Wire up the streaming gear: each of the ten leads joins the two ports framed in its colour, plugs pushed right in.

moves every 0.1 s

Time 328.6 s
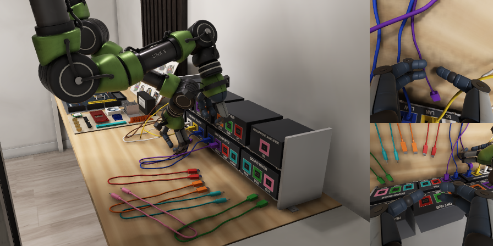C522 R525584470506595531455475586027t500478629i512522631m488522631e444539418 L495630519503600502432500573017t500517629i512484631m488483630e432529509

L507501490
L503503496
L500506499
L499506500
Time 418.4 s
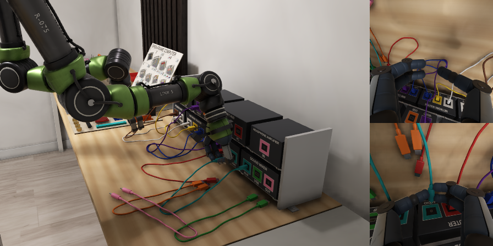C522 R529619474504598520451485586005t500488628i512511631m488510630e445555433 L463607508529595486464524590020t500519629i512482631m488482631e369561515

R503499501
R505499502499500500500
R508498503
R509498504
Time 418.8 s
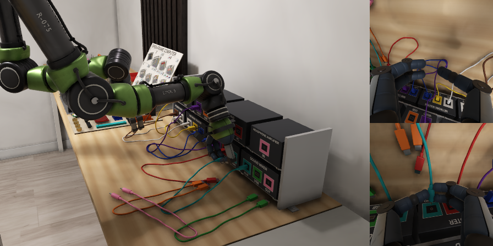C522 R532619475504598519451485586005t500488628i512511631m488510630e447554434 L464607508529595486464524590020t500519629i512482631m488482631e369561515

R508499504
R507499504
R506499503
R505499502
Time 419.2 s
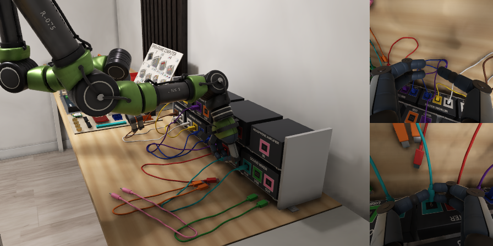C522 R534619476504598519451485586005t500488628i512511631m488510630e450553435 L464607508529595486464524590020t500519629i512482631m488482631e369561515

R506499502500501500500
R505499502
R504499502
Rt500509495m500493496
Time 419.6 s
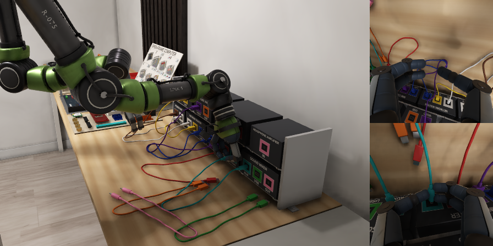C522 R536619477504598519451485586005t500488628i512511631m488510630e452552437 L463607508529595486464524590020t500519629i512482631m488482631e369561515

Rt500510494i500492495m500492495
Rt500511493i500491495m500491495
hold
hold
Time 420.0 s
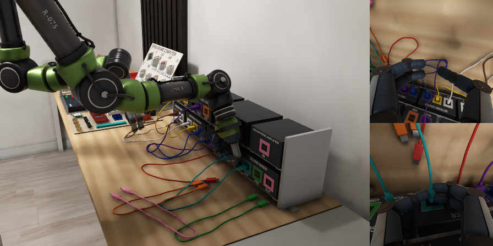C522 R536619477504598519451485586005t500489628i512511631m488510630e452552437 L464607508529595486464524590020t500519629i512482631m488482631e369561515

R501499501t500516488i500486491m500486492
R503499501t500521482i500481487m500482488
R505498502m500481488
R507498503
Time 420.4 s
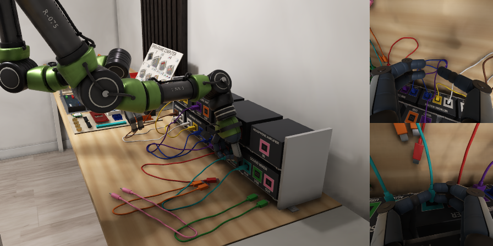C522 R536619477503598518452485586002t500492625i512511630m488510630e453551437 L463607508529595486464524590020t500519629i512482631m488482631e369561515

R509497504t500518486
R511496505
R511497505
R511496506
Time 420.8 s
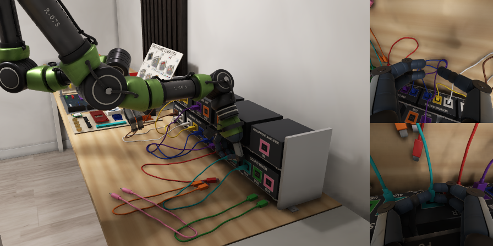C522 R538619478503598518452486586002t500492625i512511630m488510630e455550438 L463607508529595486464524590020t500519629i512482631m488482631e370561515

R513496507
R515495507
R515495507
R515495507
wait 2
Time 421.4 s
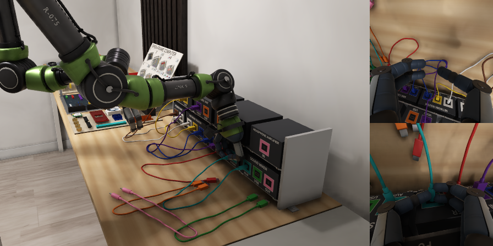C522 R538619478503598518451486586002t500491625i512511630m488510630e456549439 L463607508529595486464524590020t500519629i512482631m488482631e370561515

R506498503
R498499500501500499500t500514490i500484491m500485491
R497500499t500505497i500494497m500494497
Rt500499500i500501500m500501500
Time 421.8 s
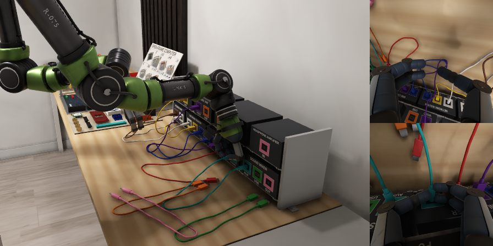C522 R538619478504598519451485586003t500491625i512511631m488510630e454551438 L464607508529595486463524590020t500519629i512482631m488482631e370561515

R498500500t500498500i500502500m500502500
Rt500497500i500503500m500503500
Rt500496500i500504500m500504500
Rt500493503i500505500m500506500
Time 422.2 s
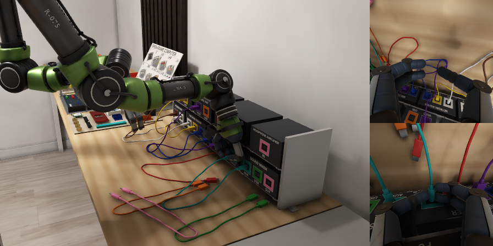C522 R537619478504598519451485586009t500488625i512515631m488514630e454551438 L464607508529595486463524590020t500519629i512482631m488482631e370561515

Rt500491504
R498498500t500495503m500503500
R496490499
R493483496499501500500t500503501i500497500m500497500
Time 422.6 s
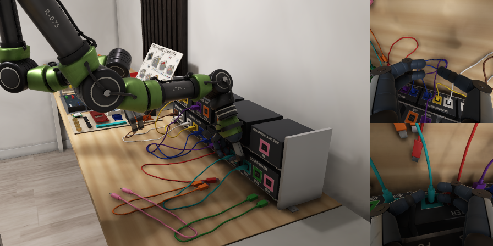C522 R537618478503598519451485586021t500480629i512518631m488518631e453551437 L464607508529595486463524590020t500519629i512482631m488482631e369561515

R485479490496507500500t500502499i500497498m500498499
R476481484493513500500t500510494i500491495m500491496
R470487480491517500500t500503499i500497499m500497499
R470493478490519500500t500510495i500492497m500492497
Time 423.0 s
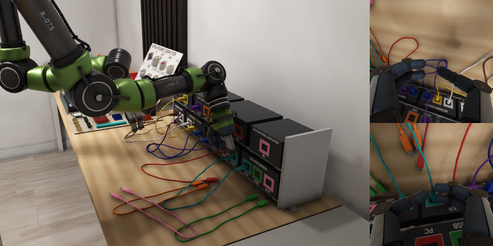C522 R531612473506599512462491592008t500487626i512512628m488512628e448553435 L464607508529595486464524590020t500519629i512482631m488482631e369561515

R473498480491516500500t500499502i500500501m500500501
R478500483493512501500t500496503i500503502m500503502
R485501489i500505503m500505503
Rt500496503
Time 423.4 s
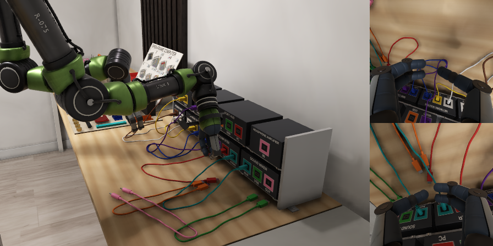C522 R523612467506600503476499597009t500486628i512512629m488512629e444555434 L463607508529595486464524590020t500519629i512482631m488482631e369561515

hold
hold
hold
R497501505
R494503510
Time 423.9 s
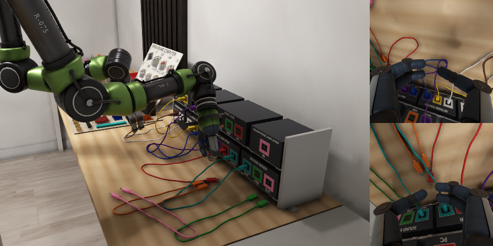C522 R522612467506600502477499597014t500484630i512515630m488515631e444555434 L464607508529595486464524590020t500519629i512482631m488482631e369561515

R490506518500501500500
R488509523
R489517522500501500500
R492524516499501500500
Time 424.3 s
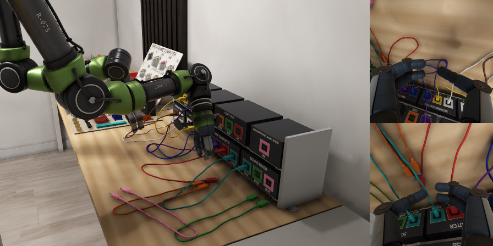C522 R519614473506600502478500598014t500484630i512515630m488515631e444555436 L464607508529595486464524590020t500519629i512482631m488482631e369561515

R495532509
R498534502500501501500t500496500i500504500m500504500
R503527491t500494500i500506500m500506500
R508517481m500507500
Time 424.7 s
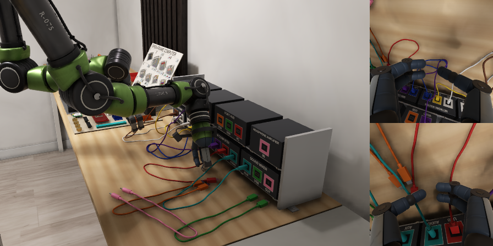C522 R518625476505600501479500598017t500482630i512516631m488516631e446554438 L464607508529595486464524590020t500519629i512482631m488482631e369561515

R509508476m500506500
R509503477m500504500
R507500483i500501500
R505500487
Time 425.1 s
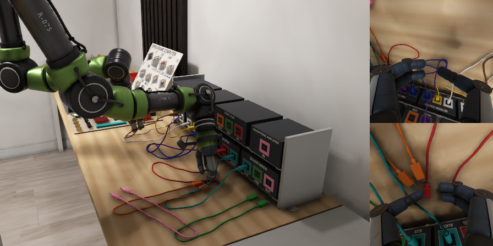C522 R522628468505600501480500598027t500478630i512521631m488524631e446554436 L463607508529595486464524590020t500519629i512482631m488482631e369561515

R502505493m500499500
R500509496
R499511499t500499500m500498500
R499510499m500498500
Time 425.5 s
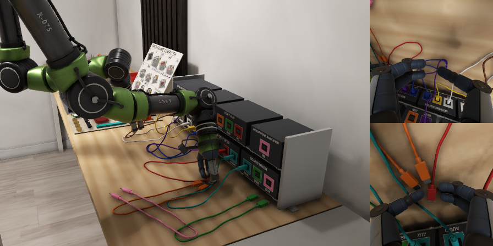C522 R522631466505600501480500598026t500478629i512521631m488523631e446554435 L464607508529595486463524590020t500519629i512482631m488482631e369561515

R499507500m500498500
hold
hold
hold
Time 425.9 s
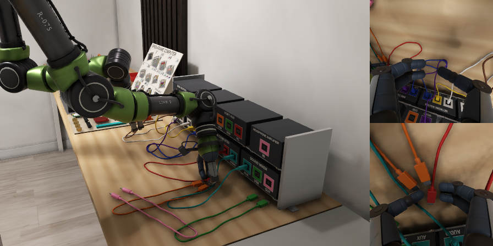C522 R522632466505600501480500598025t500479628i512521630m488521631e447554436 L463607508529595486464524590020t500519629i512482631m488482631e369561515

R499500499t500498502
R499498499
R500498499
R502499499t500498502
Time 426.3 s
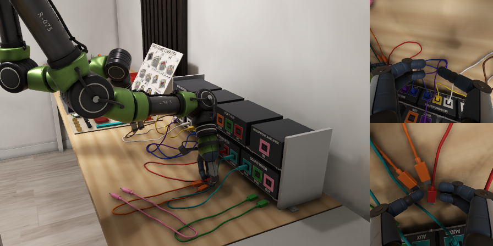C522 R522631466505600501480500598026t500478629i512521630m488521631e447554435 L464607508529595486463524590020t500519629i512482631m488482631e370561515

R502501500
R501503500
hold
hold
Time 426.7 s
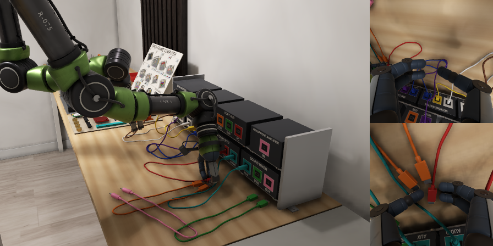C522 R523631466505600501480500598026t500478629i512521630m488521631e447554436 L463607508529595486464524590020t500519629i512482631m488482631e369561515

Rt500498502
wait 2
Rt500504501i500495500m500495500
R500502500
Rt500505500i500495500m500495500
R499501500t500505500i500495500m500495500
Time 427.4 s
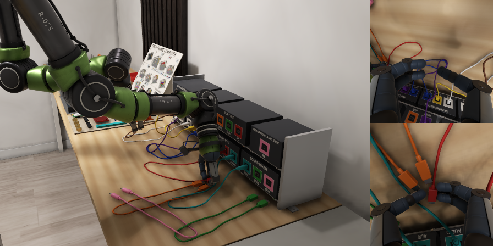C522 R523632466505600501480500598018t500482629i512517630m488517631e448554436 L464607508529595486464524590020t500519629i512482631m488482631e370561515

Rt500504500i500495500m500495500
Rt500504501i500495500m500495500
Rt500499501i500499500m500499500
Rt500505498i500496498m500496498
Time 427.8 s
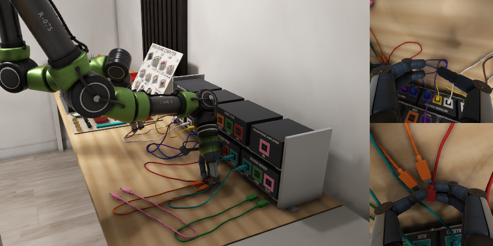C522 R523631466505600501480500598011t500485629i512513631m488513631e447554436 L464607508529595486464524590020t500519629i512482631m488482631e370561515

Rt500510494i500492496m500492496
Rt500514491i500489494m500489494
R499501501
Rt500512493
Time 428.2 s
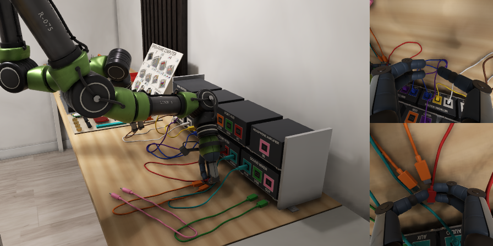C522 R523632466505600501480500598008t500487627i512512630m488513631e447554436 L464607508529595486463524590020t500519629i512482631m488482631e369561515

R499501500
Rt500511494
R499502500
hold
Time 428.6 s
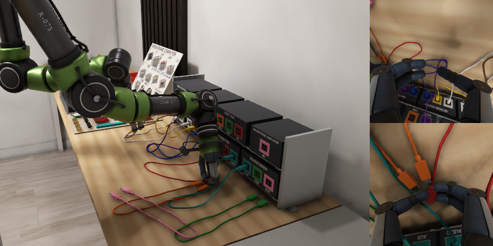C522 R523632466505600501480500598008t500487627i512511630m488513631e447554436 L463607508529595486464524590020t500519629i512482631m488482631e369561515

hold
R499501500
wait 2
R498495500
R496489502
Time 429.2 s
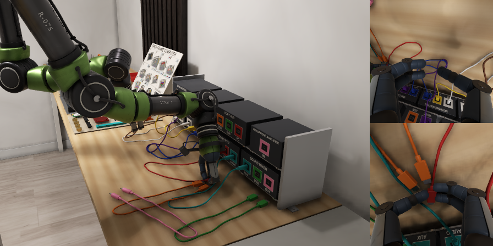C522 R523632466505600501480500598008t500487627i512511630m488513631e447554436 L464607508529595486464524590020t500519629i512482631m488482631e370561515

R491483509500499500500
R485478517500496500500
R481468518501492500500
R482458515502488500500
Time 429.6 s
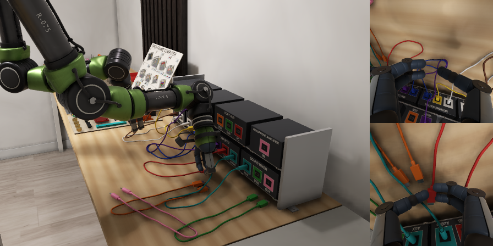C522 R519625470505600502476500597008t500487627i512511630m488513631e444555435 L464607508529595486463524590020t500519629i512482631m488482631e369561515

R489448506503485500500
R497445499503483500500
R509446493502482501500
R520450490502483501500
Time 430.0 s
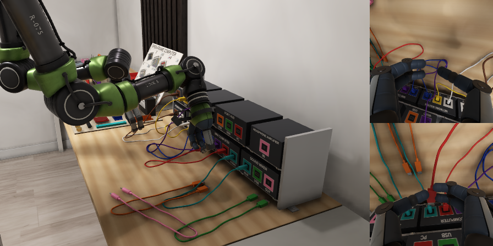C522 R517607471504600506458496591008t500487627i512511630m488513631e439557432 L463607508529595486464524590020t500519629i512482631m488482631e369561515

R530459492502486501500
R534471494502489500500
R531486499501493500500
R524497503
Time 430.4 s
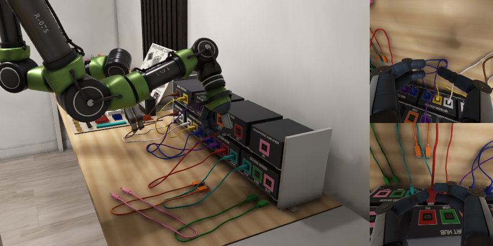C522 R528596469502600509445494583008t500488627i512511630m488513631e445555433 L464607508529595486463524590020t500519629i512482631m488482631e370561515

R515501504
hold
hold
hold
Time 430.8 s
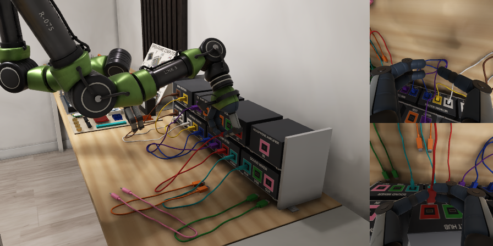C522 R532596470502600509444494583008t500488627i512511630m488513631e449553435 L464607508529595486464524590020t500519629i512482631m488482631e369561515

hold
R502499500502499503500
R506498501505498507500
R509497502506498508500
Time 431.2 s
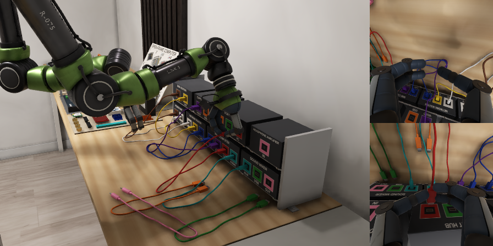C522 R533596471497599512444489582008t500488627i512511630m488513631e450553435 L463607508529595486464524590020t500519629i512482631m488482631e369561515

R510498503505498507500
R509498503503499505500
R508499503
R506499503
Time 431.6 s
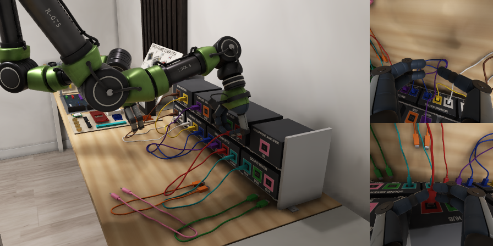C522 R536596472491598515444483581008t500488627i512511630m488513631e456550436 L464607508529595486463524590020t500519629i512482631m488482631e369561515

R505499503
R505499503
R505499503
R506499503
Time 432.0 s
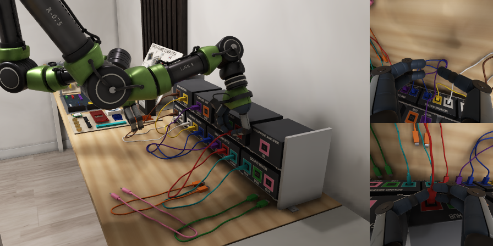C522 R538596473491598515444483581007t500488627i512511630m488513631e457549437 L463607508529595486464524590020t500519629i512482631m488482631e369561515

R507499503
hold
hold
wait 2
R504498502t500513492i500489494m500487492
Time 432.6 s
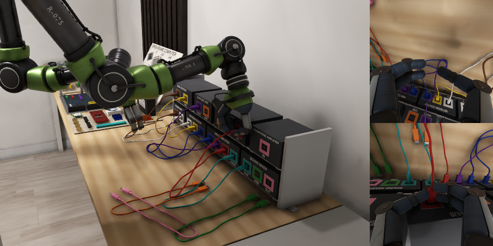C522 R539596473491598515444483581007t500488627i512511630m488513631e459548438 L463607508529595486464524590020t500519629i512482631m488482631e370561515

R506498503t500520485i500483490m500481488
R509497504t500521484i500482489m500480487
R511497505
R514496507m500479487
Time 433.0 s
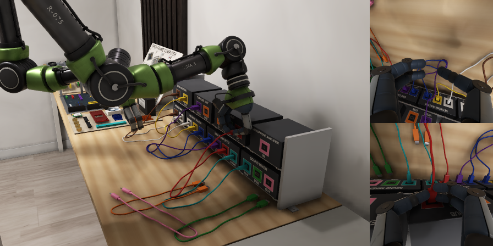C522 R539596473491598515444482581006t500489626i512512630m488513631e459548438 L463607508529595486464524590020t500519629i512482631m488482631e370561515

R517496508
hold
hold
hold
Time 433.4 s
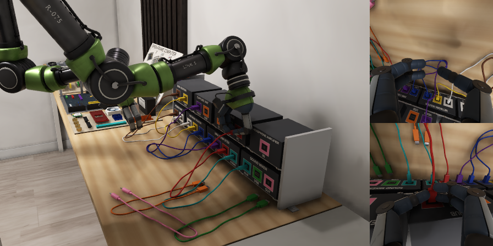C522 R539596473490598515444482581006t500489626i512512630m488514631e460547439 L462607508529595486464524590020t500519629i512482631m488482631e370561515

hold
R506498503
R498501499
R496501499t500514490i500487492m500485490
Rt500501498i500499498m500497496
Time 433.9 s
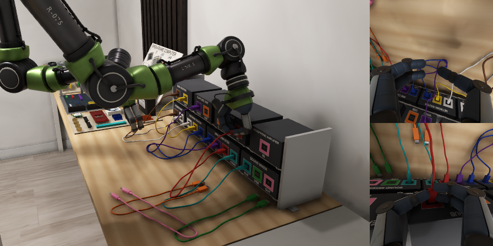C522 R539596473492598515444483581006t500489626i512512630m488514631e458549438 L463607508529595486463524590020t500519629i512482631m488482631e370561515

R497501500t500491503i500507501m500505499
Rt500490503i500509501m500507499
Rt500490503i500510502m500507500
Ri500506501m500504500
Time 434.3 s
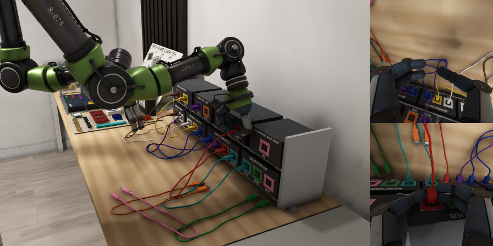C522 R538596473491598515444483581023t500480629i512519630m488519630e458549437 L464607508529595486463524590020t500519629i512482631m488482631e370561515

Rt500499501i500501501m500501501
R499497499t500501500i500499500
R496490498
R491482497
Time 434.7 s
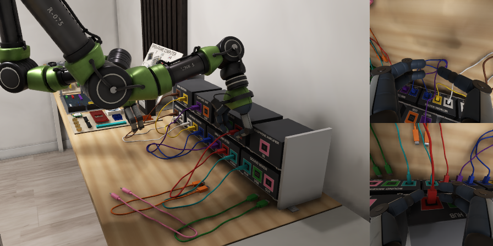C522 R538596473492598515444483581025t500478630i512520631m488521631e458549437 L464607508529595486463524590020t500519629i512482631m488482631e369561515

R478480496499502498500t500505497i500496498m500496498
R463483495498504497500t500501500i500499500m500499500
R448491494496507496500t500507497i500494498m500494498
R441499493495509495500t500499501i500501500m500500501
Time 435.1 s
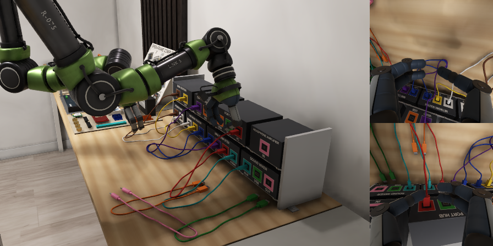C522 R528590471495599513447486583019t500482628i512518630m488518630e449553435 L464607508529595486464524590020t500519629i512482631m488482631e369561515

R442513493494510494500i500501501
R449527494493510494500t500497502m500502501
R464538496494509495500
R479543498495508497500
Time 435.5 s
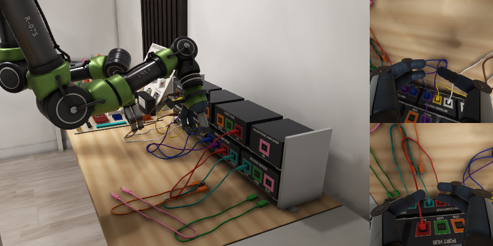C522 R510597469504600506456496590021t500480629i512519631m488518631e434559429 L463607508529595486464524590020t500519629i512482631m488482631e369561515

R490539499497505498500
R496531500498503499500
R498519500499502499500
hold
